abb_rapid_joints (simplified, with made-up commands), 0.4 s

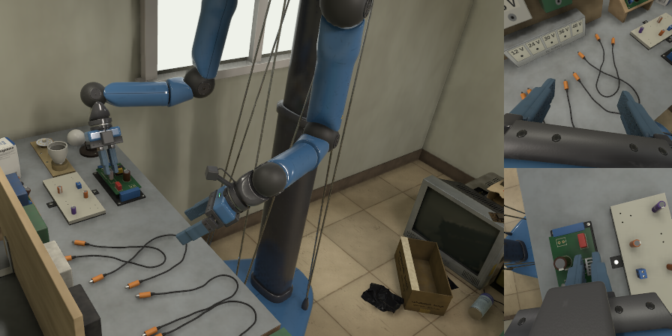R joints 19 2 91 30 -98 -98, 447 -228 73, 8 50 -86, 99 -15 0, 14. L joints 19 -11 113 43 -75 110, 481 198 170, 59 -49 -64, -72 -68 -13, 94. Torso joints 832. Base. Camera 1019 887 901, -61 -58 -54, -73 67 11
T_ROB_R: MoveAbsJ [19.4,2.3,90.9,30.0,-98.1,-98.0], v10, fine, tool0;
T_ROB_R: g_MoveTo 14.0;
T_ROB_L: MoveAbsJ [18.9,-11.0,113.0,42.9,-75.4,110.0], v10, fine, tool0;
T_ROB_L: g_MoveTo 94.0;
Set_torso [832.4];
Set_base [0.0,0.0,0.0];

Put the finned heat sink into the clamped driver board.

T_ROB_R: MoveAbsJ [19.3,2.8,89.4,29.4,-98.7,-101.0], v20, fine, tool0;
T_ROB_R: g_MoveTo 10.0;
Set_base [-0.1,0.0,0.0];
